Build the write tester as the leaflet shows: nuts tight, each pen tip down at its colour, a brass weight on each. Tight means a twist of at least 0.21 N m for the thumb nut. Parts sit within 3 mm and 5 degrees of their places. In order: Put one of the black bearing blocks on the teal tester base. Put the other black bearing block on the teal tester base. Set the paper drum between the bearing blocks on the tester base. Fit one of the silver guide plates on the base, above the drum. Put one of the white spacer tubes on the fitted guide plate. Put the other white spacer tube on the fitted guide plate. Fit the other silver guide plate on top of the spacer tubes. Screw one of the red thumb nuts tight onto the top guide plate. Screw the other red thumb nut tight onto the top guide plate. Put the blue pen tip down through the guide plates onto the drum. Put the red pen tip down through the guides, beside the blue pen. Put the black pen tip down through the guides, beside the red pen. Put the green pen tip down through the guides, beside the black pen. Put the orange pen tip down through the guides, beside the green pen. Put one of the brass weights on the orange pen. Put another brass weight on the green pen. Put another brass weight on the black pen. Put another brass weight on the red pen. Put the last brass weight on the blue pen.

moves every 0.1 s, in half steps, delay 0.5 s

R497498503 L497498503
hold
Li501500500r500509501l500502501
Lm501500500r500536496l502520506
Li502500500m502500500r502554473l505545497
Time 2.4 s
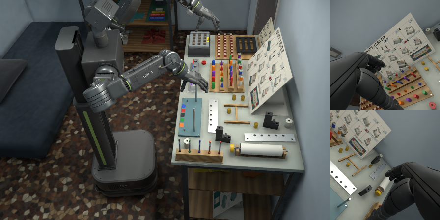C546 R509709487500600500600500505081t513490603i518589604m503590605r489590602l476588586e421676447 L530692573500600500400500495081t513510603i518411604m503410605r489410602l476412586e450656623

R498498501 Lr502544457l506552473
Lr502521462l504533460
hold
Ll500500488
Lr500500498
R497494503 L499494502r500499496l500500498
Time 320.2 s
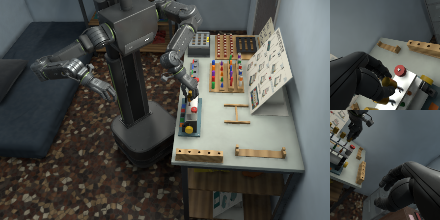C546 R419718488530594485584466458021t513522605i520556605m506557605r492534555l482532550e329713542 L505736503500600500412500548014t513475604i520448605m506448605r492466549l482466544e512681586

Lt500501500i500499500m500499500
Lt500501500i500498500m500499500
L501498504t500502500i500498500m500498500
L501492504t500502500i500497500m500497500
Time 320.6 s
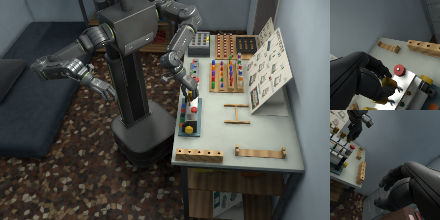C546 R419718488530594485584466458021t513522605i520556605m506557605r492534555l482532550e329713542 L505737503500600500412500548014t513475604i520448605m506448605r492465548l482465543e512682585

L499486504t500505500i500494500m500493500r500500501l500500501
Lt500505500i500494500r500500503
Lr500501503l500501504
L501496502l500501503
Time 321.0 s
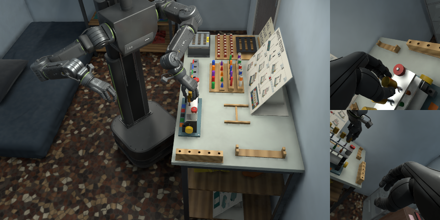C546 R419718488530594485584466458021t513522605i520556605m506557605r492534555l482532550e329713542 L505737503500600500412500548017t513476604i520447605m506447606r492465548l482465543e512682585

Lr500500502
Lr500500502l501501503
hold
L499486504r500500502
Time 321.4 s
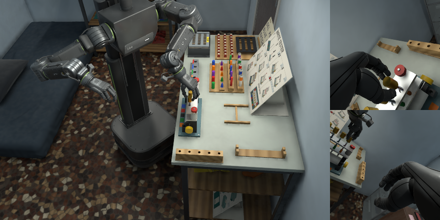C546 R419718488530594485584466458021t513522605i520556605m506557605r492534555l482532550e329713542 L505736503500600500412500548028t513481605i520441605m506440606r492466550l482466544e512681586

L499466504r500500502l500500501e495482505
L499446511l500500501e492462508
L496434522e492444517
L487434543r500500501e496424532
L478442570e499406548
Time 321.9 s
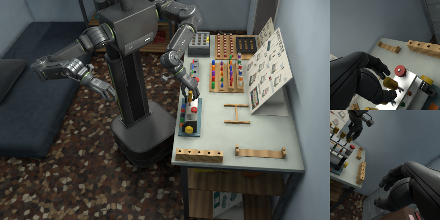C546 R419718488530594485584466458021t513522605i520556605m506557605r492534555l482532550e329713542 L505736503500600500412500548030t512482604i520440605m506440606r492466553l482467549e512681586

L470454593e494392562
L465462607e484386571
L463466614502500501500e482394576
L464468616e488412576
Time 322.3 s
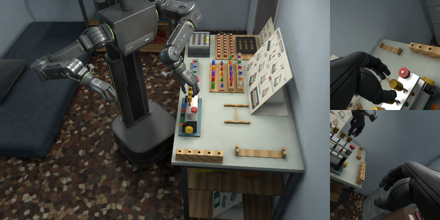C546 R419718488530594485584466458021t513522605i520556605m506557605r492534555l482532550e329713542 L505729504500600500412500548030t512482604i520440605m506439606r492466555l482467550e511676587

L469472604e492432567
L474478586e486444556
L483484559e482458538
L489492534
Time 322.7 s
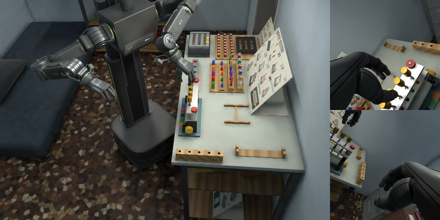C546 R419718488530594485584466458021t513522605i520556605m506557605r492534555l482532550e329713542 L500721516501600499412501548030t512482604i520440605m506439606r492466555l482467550e511659596

hold
hold
hold
hold
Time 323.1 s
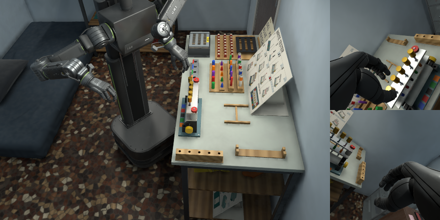C546 R419718488530594485584466458021t513522605i520556605m506557605r492534555l482532550e329713542 L495716533500600499412501548030t512482604i520440605m506439606r492466555l482467550e509646608

hold
Rt500496500i500505501m499497498
Rt500487501i499516502m499486488
Rt500476500i497526500m499482474
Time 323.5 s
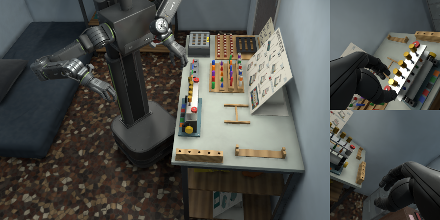C546 R418718488530594485584466458021t513522605i520556605m506557605r492534555l482532550e329713542 L494715537500600500412500548030t512482604i520440605m506439606r492466555l482467550e507643611

Rt500473499i494526498m500485465
Rt500479497i495518496m501493471
Ri496508498m501498486
Rm500499495
Rm500500497
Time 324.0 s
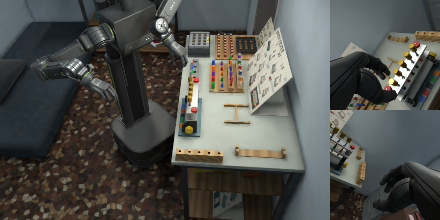C546 R419718488530594485584466458029t512515606i519567607m505547598r492534555l482532550e329713542 L494715537500600500412500548030t512482604i520440605m506439606r492466555l482467550e507643611

Rt500499500
R501498504t500503501i500496501
R518508503500498500500t500512501i500489501
R542524503502496499500t500516501i500485501
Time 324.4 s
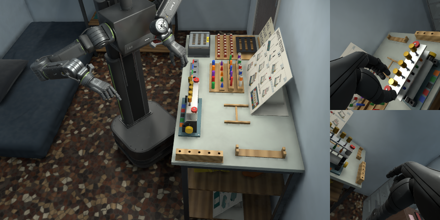C546 R419718488530594485584466458059t513491603i513589604m505536565r492534555l482532550e329713542 L494715537500600500412500548030t512482604i520440605m506439606r492466555l482467550e507643611

R573544500504494499500t500511501i500490501
R597560498506490498500i500494500m500500499r500500499l500500499
R612568498510486497500t500502500m500501500r499500500l500500501
R620574498512484497500t500504500i500498500m500500499l500501500e572424422
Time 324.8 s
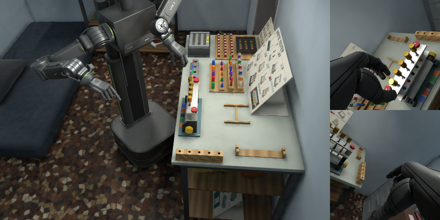C546 R419718488530594485584466458057t512491604i513586605m505536563r492534555l482532550e329713542 L494715537500600500412500548030t512482604i520440605m506439606r492466555l482467550e507643611

R622574497514480498500t500497500m500500501r500500501l500500501e590440415
R622576497516478498500t500498500e607454416
R624576499518474497500t500502500i500495500m500500499r500500499l500500499
R624576497518474497500m500500497r500500497l500500498
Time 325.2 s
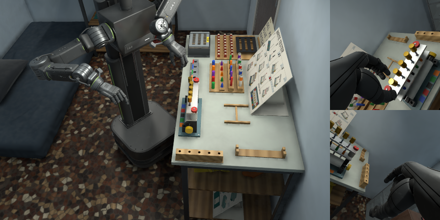C546 R430725487531594488586467461037t512505605i513573606m505536562r492534555l482533549e331707537 L494715537500600500412500548030t512482604i520440605m506439606r492466555l482467550e507643611

R626576496518474497500
R626576496518474497500t500500499i500504500m500500501r500500501l500500501
R626576498516476498500
R626576498514480498500t500499500
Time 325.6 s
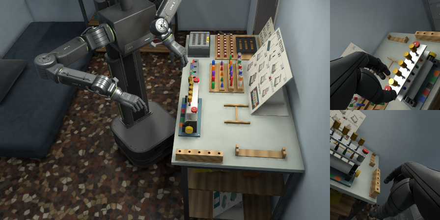C546 R450737486532595500590469468037t512504605i513572606m505537563r492534556l482533550e345695524 L494715537500600500412500548030t512482604i520440605m506439606r492466555l482467550e507643611

R625574501512482499500
R623574501510486497500
R608564501508488498500
R588552503506492498500
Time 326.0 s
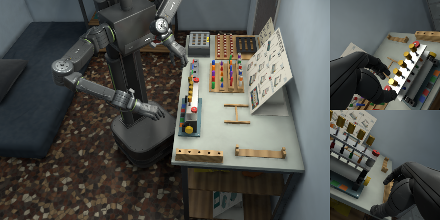C546 R470750485532594515594472479033t513508605i513570606m505537561r492534554l482533549e366696512 L494715537500600500412500548030t512482604i520440605m506439606r492466555l482467550e507643611

R559534502
hold
hold
hold
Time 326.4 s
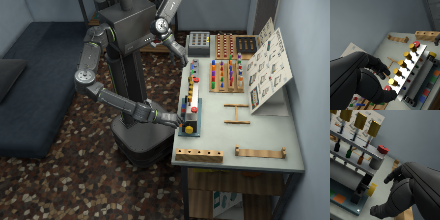C546 R490762485530592525595473487035t513507605i513572606m505537562r492534555l482533550e388708508 L494715537500600500412500548030t512482604i520440605m506439606r492466555l482467550e507643611

hold
hold
R507516509
R512532513t500505500i500495500m500500499r500500499l501500499
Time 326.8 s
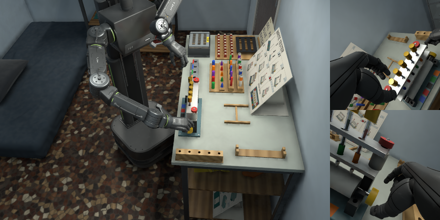C546 R499768485529592528596473489035t513507605i513572606m505537562r492534555l482533550e402715510 L494715537500600500412500548030t512482604i520440605m506439606r492466555l482467550e507643611

R517544518t500501500i500499500m500500501r500499500l501500500
R517542518t500504500i500497500m500499500r500500499
R512530513t500498500i500502500m500500501r500500501
hold
hold
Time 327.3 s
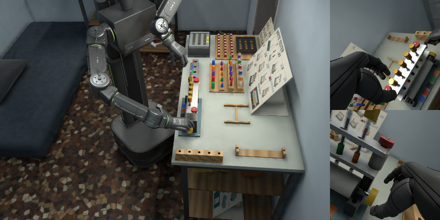C546 R500768485530592527596472489035t513507605i513572606m505537562r492534555l482533550e403716510 L494715537500600500412500548030t512482604i520440605m506439606r492466555l482467550e507643611

Rt500502500i500498500
Rt500508500i500492500
Rt500511500i500489500
Rt500510500i500489500
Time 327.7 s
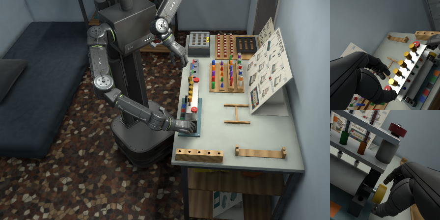C546 R502775487529591528596473489031t513510605i513569606m505536562r492534555l482533550e406720511 L494715537500600500412500548030t512482604i520440605m506439606r492466555l482467550e507643611

Rt500503499i500496499m500500499r500500499
Rt501507498i501492498m500500498r500500498l500500498
Rt501513497i501488497m500500497r500500497
Ri501488497
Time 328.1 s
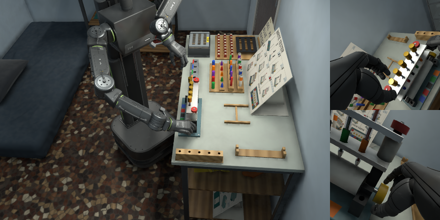C546 R503776487530592527596472489030t513510605i513568606m505537563r492534556l482533550e407721512 L494715537500600500412500548030t512482604i520440605m506439606r492466555l482467550e507643611

R499498502t500514497i501487497m500500497r500500498l501500498
Rt501514497r500500498
R499498502499500498500m500500497r500500498l501500498
R499498504500500492500i502487497r500500498l500500498
R499498504498500486500
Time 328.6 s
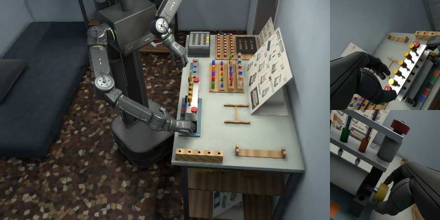C546 R503776487529592527596473489020t513516604i513561605m505537560r492534553l482533548e407721512 L494715537500600500412500548030t512482604i520440605m506439606r492466555l482467550e507643611

R498498507498500480500m500500498r500500498l500500498
R496500507497500476500e477548513
R496500509497500474500
R496500507497500476500m500500498r500501498l500501499
hold
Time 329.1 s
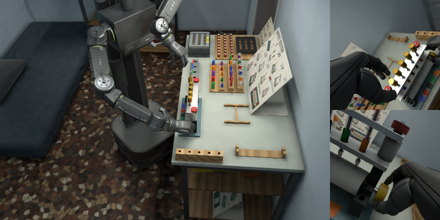C546 R503776487532591527595470489020t513516604i513561605m505537557r492534551l483533546e406721512 L494715537500600500412500548030t512482604i520440605m506439606r492466555l482467550e507643611

hold
R499498504499500496500t501513498m500501499r500501499l500501499
hold
hold
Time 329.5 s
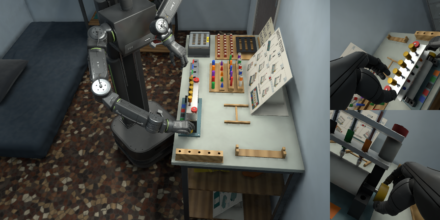C546 R503776488543586526590458490020t512516604i513561605m505537555r492533549l482533544e402727513 L494715537500600500412500548030t512482604i520440605m506439606r492466555l482467550e507643611

hold
R501498504501500504500r499501500
R501496502501500510500
R502496499502500514500
